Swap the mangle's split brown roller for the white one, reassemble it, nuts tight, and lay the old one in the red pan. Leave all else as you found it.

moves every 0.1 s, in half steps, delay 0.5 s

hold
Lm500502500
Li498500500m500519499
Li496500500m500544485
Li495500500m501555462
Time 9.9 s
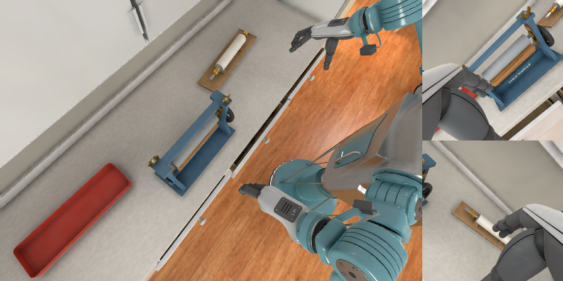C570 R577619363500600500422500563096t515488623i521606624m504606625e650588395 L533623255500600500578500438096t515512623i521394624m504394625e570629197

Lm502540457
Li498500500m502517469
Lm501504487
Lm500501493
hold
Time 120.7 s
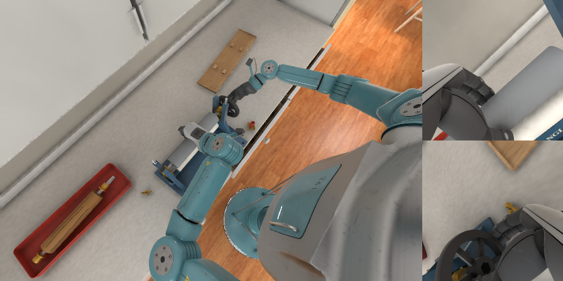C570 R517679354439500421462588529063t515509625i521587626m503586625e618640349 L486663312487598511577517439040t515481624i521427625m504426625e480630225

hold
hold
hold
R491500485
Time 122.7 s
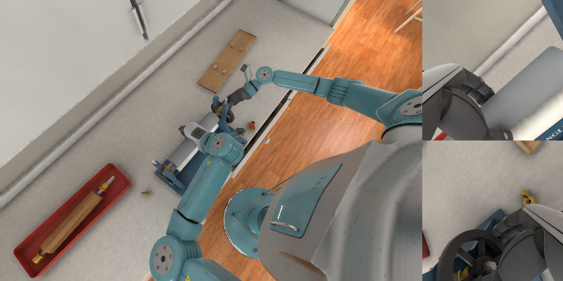C570 R511679348438500421462588529063t514509625i521587626m503586625e616642347 L486663312487599511577517438040t514481624i521426625m504426625e480630225

R502500499
R503500500
hold
hold
hold
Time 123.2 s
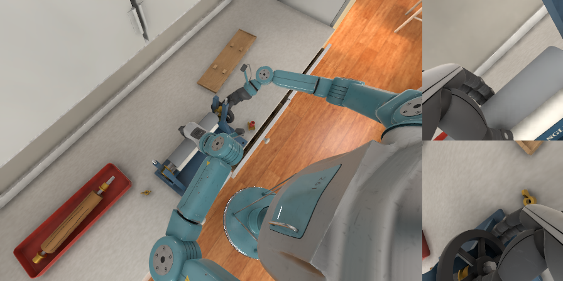C570 R511679348439499421462588529063t514509625i521587626m503586625e616642347 L486663312487599511577517438040t515481624i521426625m504426625e480630225

hold
R501498502
hold
Rt502534493
hold
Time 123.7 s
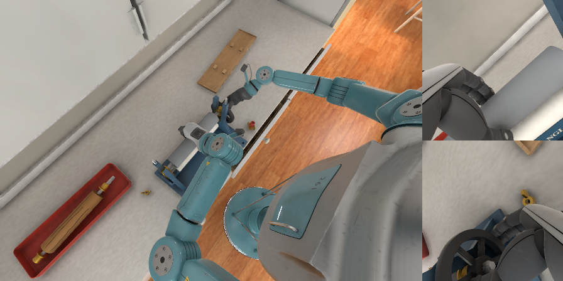C570 R512679348439500421463588529063t516508625i521587626m503586625e616642347 L486663312487599511577517438040t515481624i521426625m504426625e480630225

hold
Rt501517499i499489500m501493499 L502498499t501483497i500510498m500506499
Rt501500500i500499500m500499500 Lt500501500i500501500m500501500
Rt501499500i500501500m500501500 Li500499500m500499500
Rt501499500i500501500m500501500 Lt500501500i500498500m500498500
Rt501499500i500501500m500502500 Lt500501500i500498500m500497500
Rt501498500i500502500m500502500 Li500498500m500497500
Rt501490500i500509500m500508500 Lt500507500i500491500m500492500
Rt501488500i500511500m501509500 Lt500508500i500490500
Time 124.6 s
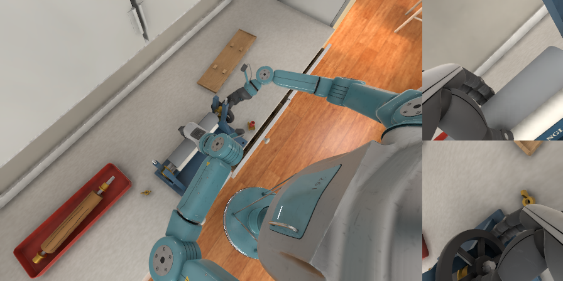C570 R512679348439500421463588530065t515508625i521588626m503587625e616642348 L486663312487598511577517438042t515483624i521426625m504426626e480630225

Rt500492500i500506500m501505500 Lt500506500i500494500
Rt500499500i500499500 Lt500502500i500499500
Ri500496500
Rt499502500 L500500500
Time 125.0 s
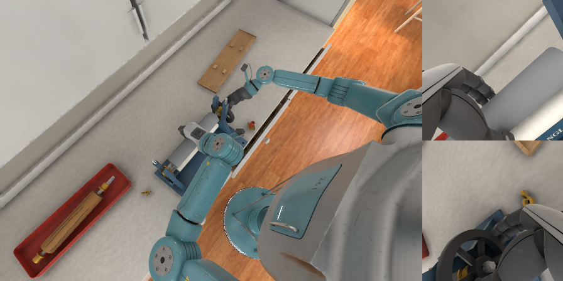C570 R512679348438500421463588530069t515505624i521590626m503589626e616642348 L486662312487598511577517438047t515485624i521423625m504422626e480629225

hold
hold
hold
hold
hold
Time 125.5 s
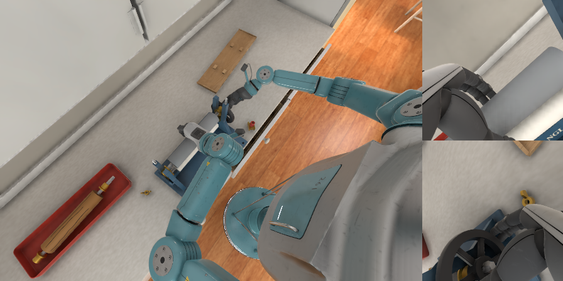C570 R512679348439500421463588529084t515497625i521596626m504597626e616642348 L486662312487598511577517438062t515492624i521415626m504415626e480629225

hold
L498500501
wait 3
R511500514 L502490499
R523500530 L503480498
R528500536504496502500 L506474498
R524498534510492503500t500501500i500498500m500498500 L506474498
R521496530516486505500t500507500i500493500m500492500 L503472498
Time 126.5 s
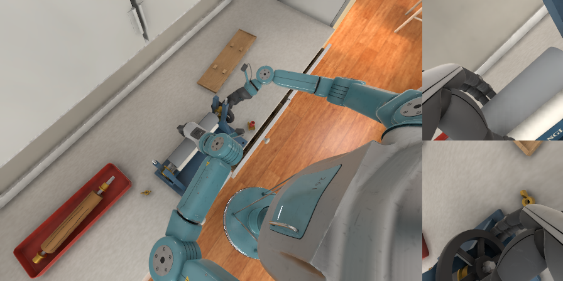C570 R512679348439500421463588529084t515497625i521596626m504597626e616642348 L486662312487598511577517438062t515492624i521415626m504415626e480629225

R518496526522482506500t500510500i500489500m500489500 L502470496t500497500i500502500m500503500
R516496523526478508500t500510500i500489500m500488500 L505464496500504500500t500491500i500508500m500509500
R515496519529476508500t500509500i500489500m500488500 L505458494497508500500t500498500i500504500m500504500e486476501
R513496510529476508500t500509500i500489500m500488500 L504462482496512498500t501493500i500504500m500502499
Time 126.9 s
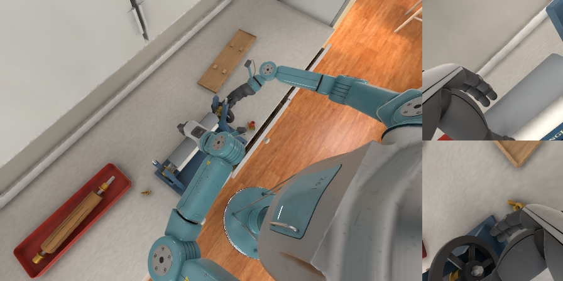C570 R516679354440501420461587530084t515497625i521596626m504597626e617641348 L487658312487598511577517438062t515492624i521415626m504415626e480628226

R514496502529476508500t500509500i500495500m500494500 L504476466496514498500t500499500i500502500m500503500
R515494493529476508500t500509500i500495500m500495500 L503492452496516498500t500496500i500505500m500506500
R517494486529476508500t500503499i500494499m500497499e516484511 L503504445496516498500t500496500i500505500m500505500
R518494484529476508500i500497500m500498500 L503508442498516497500i500504500
